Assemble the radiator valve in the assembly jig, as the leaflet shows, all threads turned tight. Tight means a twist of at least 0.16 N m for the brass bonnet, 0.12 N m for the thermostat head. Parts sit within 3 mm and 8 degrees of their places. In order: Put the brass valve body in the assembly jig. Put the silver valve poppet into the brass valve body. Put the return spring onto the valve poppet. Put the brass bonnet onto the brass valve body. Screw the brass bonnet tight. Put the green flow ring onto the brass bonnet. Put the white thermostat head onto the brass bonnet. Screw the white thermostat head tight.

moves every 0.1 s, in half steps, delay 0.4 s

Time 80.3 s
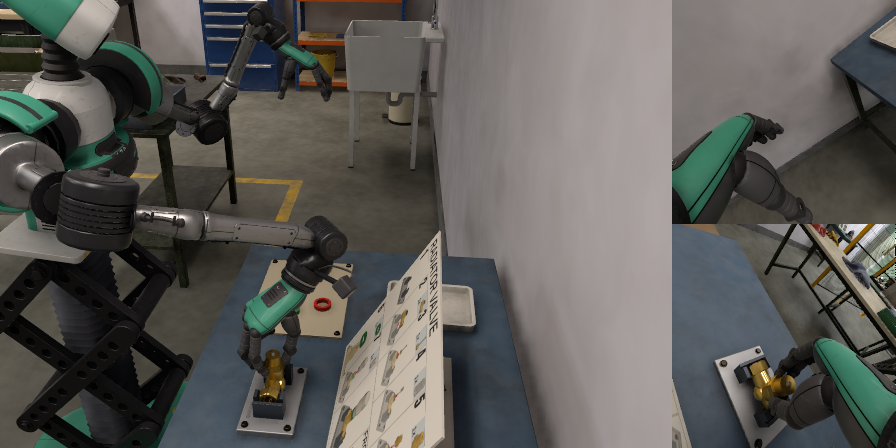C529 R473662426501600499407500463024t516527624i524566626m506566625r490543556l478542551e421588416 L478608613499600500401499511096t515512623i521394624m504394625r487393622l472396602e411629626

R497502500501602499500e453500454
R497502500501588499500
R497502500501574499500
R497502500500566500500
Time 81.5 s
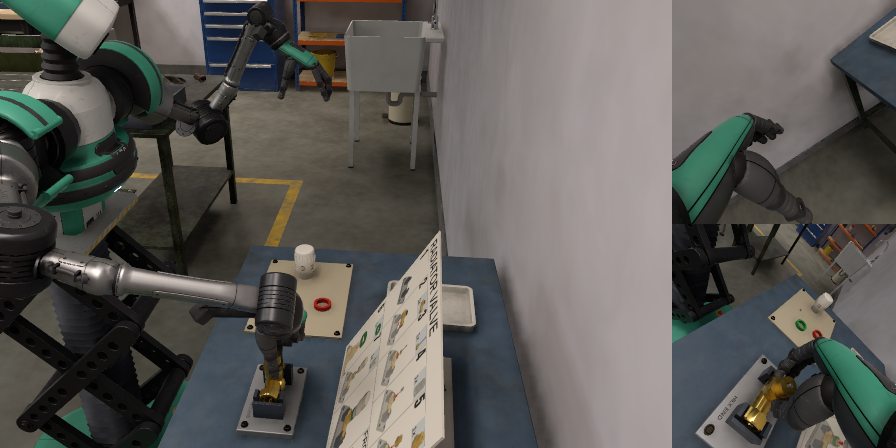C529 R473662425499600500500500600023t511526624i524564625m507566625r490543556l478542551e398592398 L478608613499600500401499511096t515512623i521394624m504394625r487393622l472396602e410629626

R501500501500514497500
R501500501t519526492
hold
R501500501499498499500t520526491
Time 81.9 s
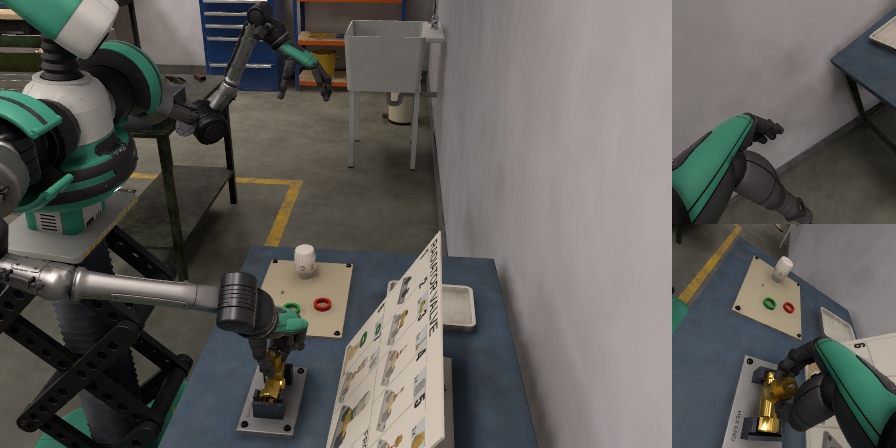C529 R473662425499600500545501589022t507527623i524563625m507566625r490543556l478542551e386591394 L478608613499600500401499511096t515512623i521394624m504394625r487393622l472396602e410629626

R500498500499480499500
R500498500500462500500t509519494i498493497m499490496
R501496499500472500500t492503499i500498499m500497499
R500494500500490500500t490495501i501501500m501501500
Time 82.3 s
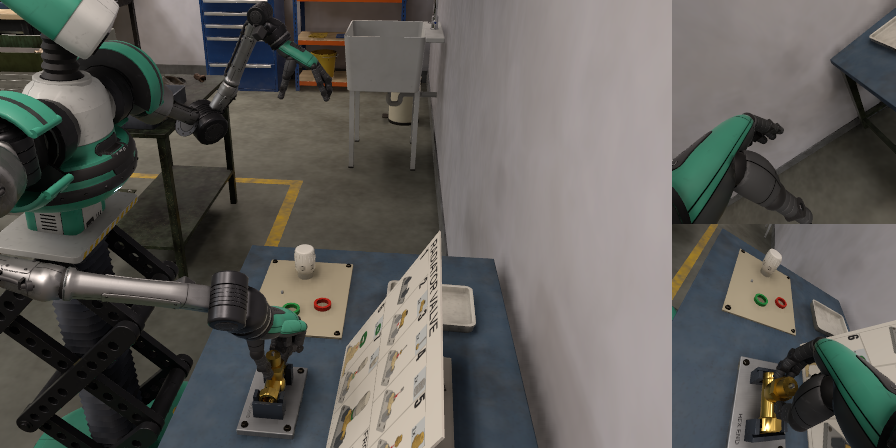C529 R473662425500600500550500587023t508526623i525562625m507566625r490543556l478542551e385591393 L478608613499600500401499511096t515512623i521394624m504394625r487393622l472396602e410629626

Rt490494501i501502501m501502501
Rt490496500i500502500m501502500
Rt492498499i500503500m500503500
Rt495496499i500507500m500506499r500499501l500499501
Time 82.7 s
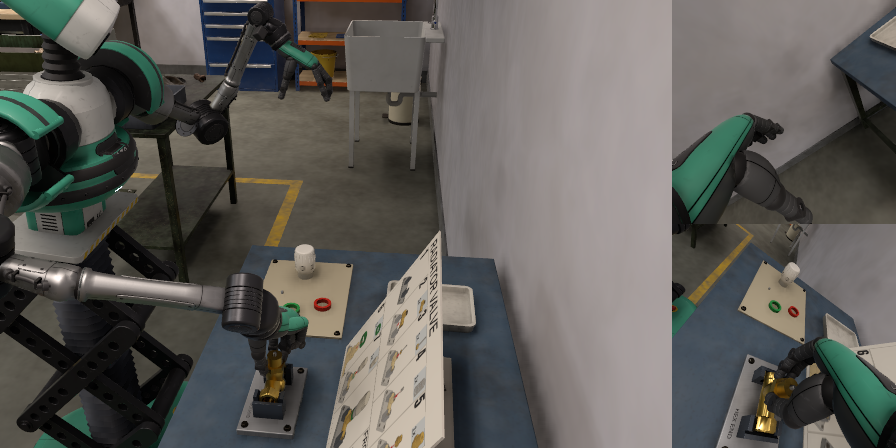C529 R473662425500600500533500594021t521529623i524563624m506566625r490543556l478542551e389592395 L478608613499600500401499511096t515512623i521394624m504394625r487393622l472396602e410629626

R500492500t500490500i500512501m500511500r500499502
R500480500t504491501i499511501m500508500r500498506l501498505
R500464500t505495501r500499504l501499503
R500454500t504500500r501497504l501499506
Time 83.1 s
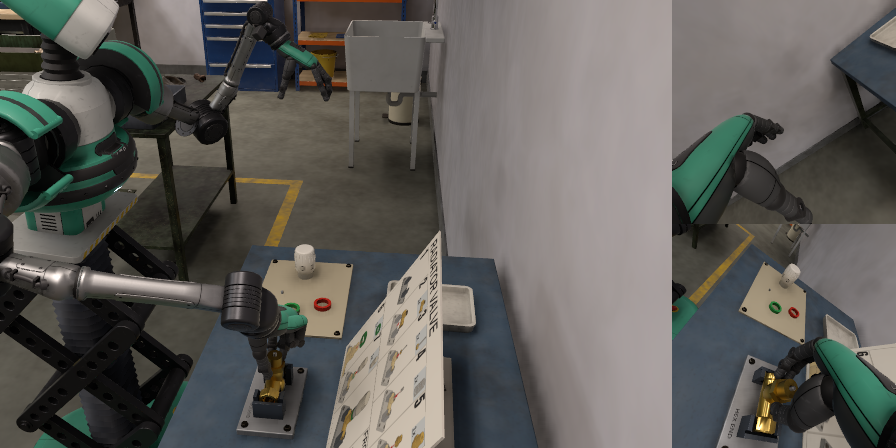C529 R473662425500600500533500595030t510522624i525566625m507570626r490543556l478542551e389592395 L478608613499600500401499511096t515512623i521394624m504394625r487393622l472396602e410629626

R500460500r500498503
R500472500r500499503l501499504
R500486500l500500502
Rr500501502l500500501
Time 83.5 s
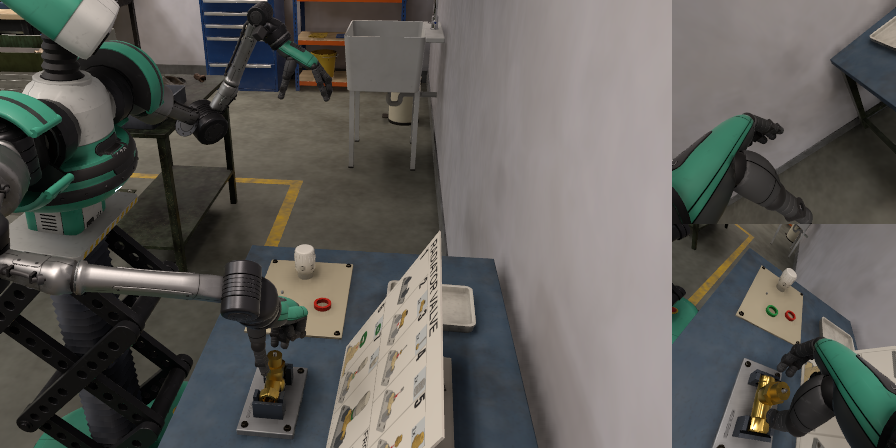C529 R473656425500600500533500595049t513514624i524577626m507579625r490541561l478540555e388591394 L478608613499600500401499511096t515512623i521394624m504394625r487393622l472396602e410629626

hold
hold
R500492500r500500501
R499482501500498500500
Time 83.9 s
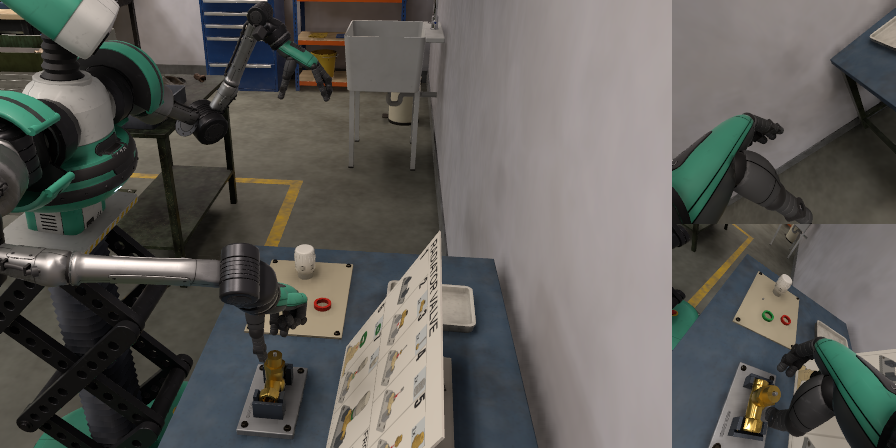C529 R473651425500600500533500595048t515515624i524578626m507579625r490540565l478539560e387589394 L478608613499600500401499511096t515512623i521394624m504394625r487393622l472396602e410629626

R500470506500492500500
R501466510500482500500
R502476520500466500500
R503492530500450500500
R502506538500438500500
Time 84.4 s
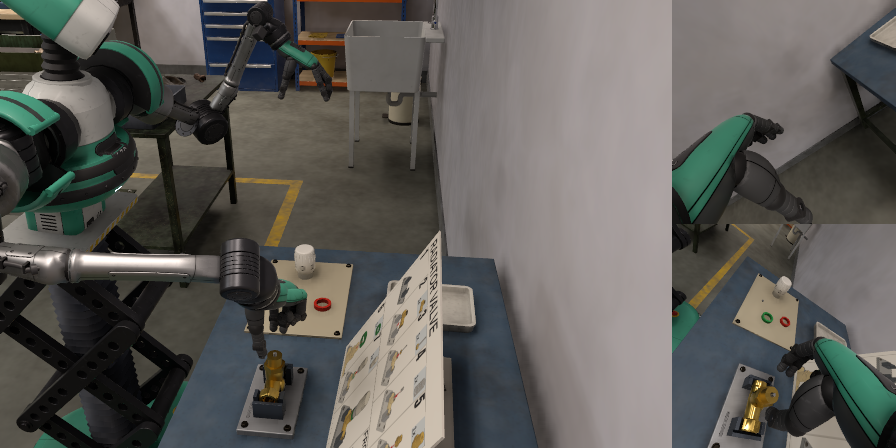C529 R473649425500600500531500595048t515515624i524578626m507579625r490540566l478539560e387589394 L478608613499600500401499511096t515512623i521394624m504394625r487393622l472396602e410629626

R502516544500430500500e572500535
R502518544500426500500
R502516544500426500500
R503518545499426501500
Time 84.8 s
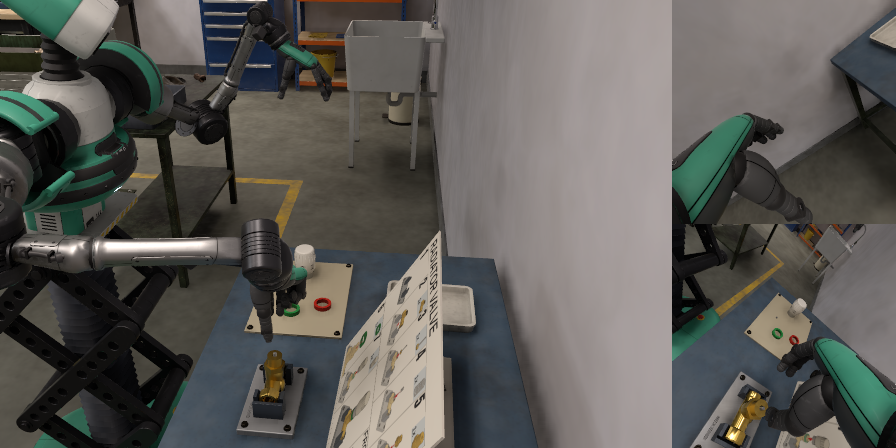C529 R473645431500600500502500600048t515515624i524578626m507579625r490540566l478539560e393588396 L478608613499600500401499511096t515512623i521394624m504394625r487393622l472396602e410629626

R503520545499424501500
R502520547500424500500
R502518544500426500500
R502518544500428500500
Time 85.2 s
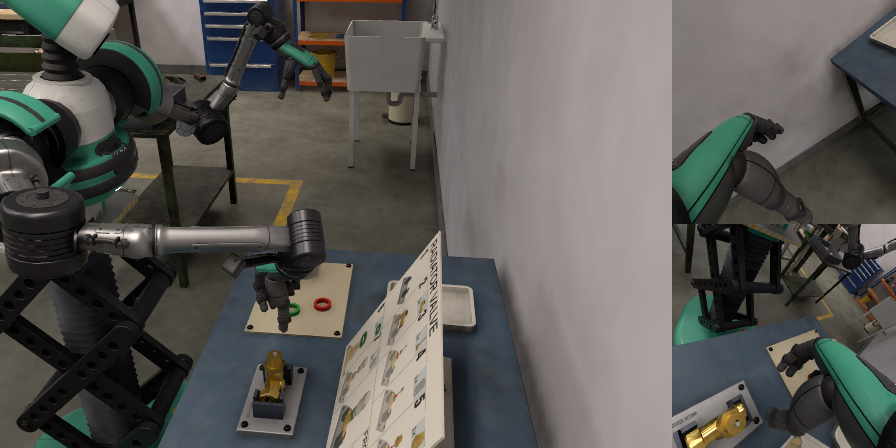C529 R474649440500600500449500586048t515515624i524578626m507579625r490540566l478539560e408589404 L478608613499600500401499511096t515512623i521394624m504394625r487393622l472396602e410629626

R502518544500428500500
R502518544499426499500e538492554
R503518545499426499500e534474556
R503518545500426500500e535468560
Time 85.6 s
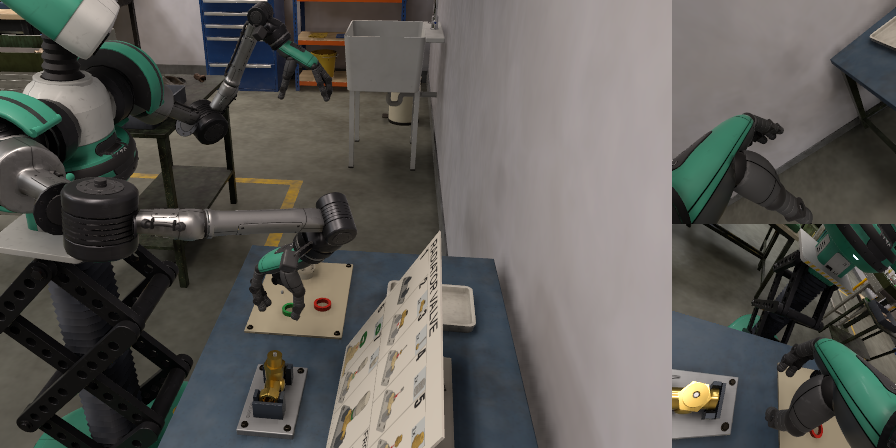C529 R474653450500600500411500545048t515515624i524578626m507579625r490540566l478539560e421591416 L478608613499600500401499511096t515512623i521394624m504394625r487393622l472396602e410629626

R500518545499424501500e527478554
R500516545500424500500e519488545
R502518544500426500500
R502518544500428500500
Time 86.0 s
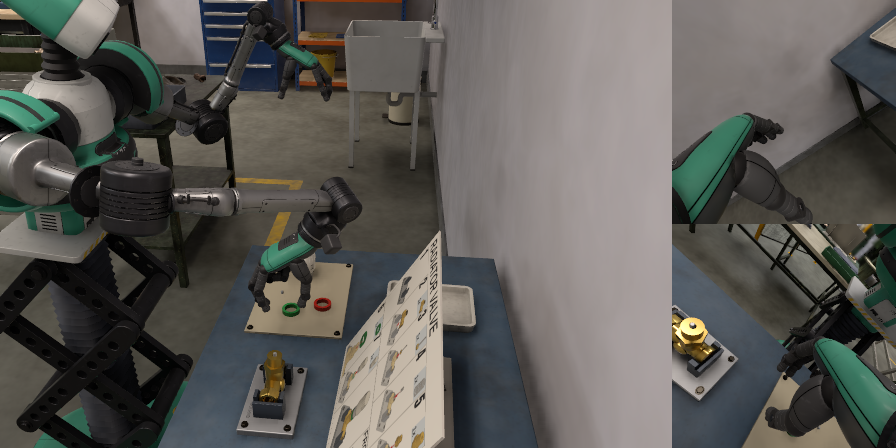C529 R475657460500600500400500490048t515515624i524578626m507579625r490540566l478539560e429589428 L478608613499600500401499511096t515512623i521394624m504394625r487393622l472396602e410629626

R502520544500428500500
R502518544500428500500
R502518541500430500500
R502520536501440499500
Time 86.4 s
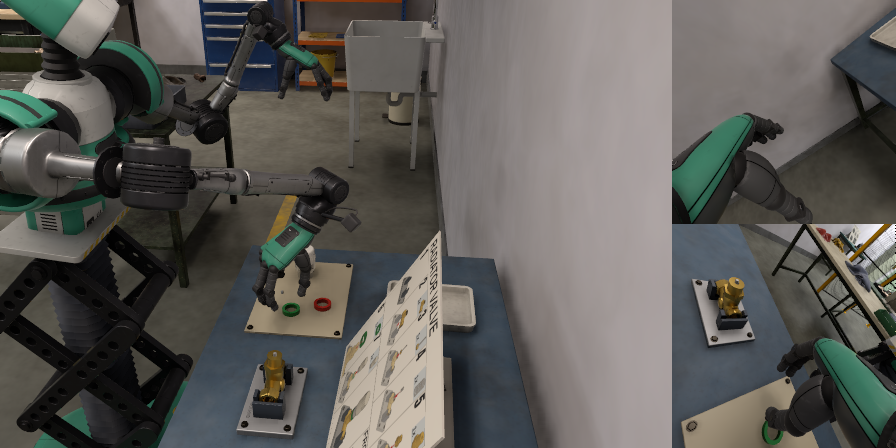C529 R476661470500600500422500438048t515515624i524578626m507579625r490540566l478539560e434586438 L478608613499600500401499511096t515512623i521394624m504394625r487393622l472396602e410628626

R500522530501454499500
R499520517500472500500
R498516507500486500500
hold
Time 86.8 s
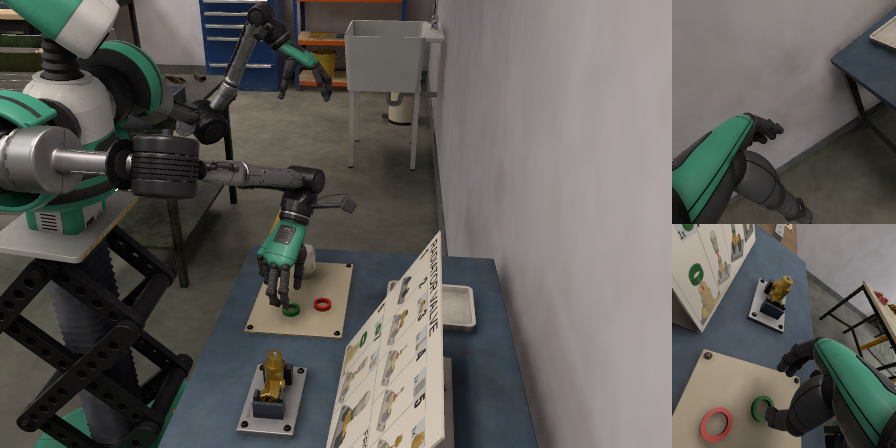C529 R476666479499600500464500407048t515515624i524578626m507579625r490540566l478539560e436585445 L478608613499600500401499511096t515512623i521394624m504394625r487393622l472396602e410629626

hold
R500498500
hold
R500500500
